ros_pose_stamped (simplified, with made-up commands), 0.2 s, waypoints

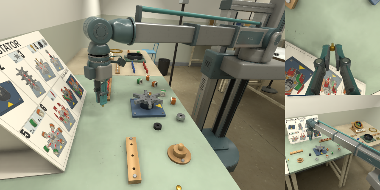R 390 -855 922, 0 0 -100, 75 67 0, 10. Camera 885 -799 1204, -87 16 -47, 14 99 7
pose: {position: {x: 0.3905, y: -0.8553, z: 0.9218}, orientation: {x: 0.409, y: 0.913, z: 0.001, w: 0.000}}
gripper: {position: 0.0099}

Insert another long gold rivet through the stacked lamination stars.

pose: {position: {x: 0.3745, y: -0.8061, z: 0.9437}, orientation: {x: 0.509, y: 0.861, z: 0.001, w: 0.001}}
gripper: {position: 0.0000}
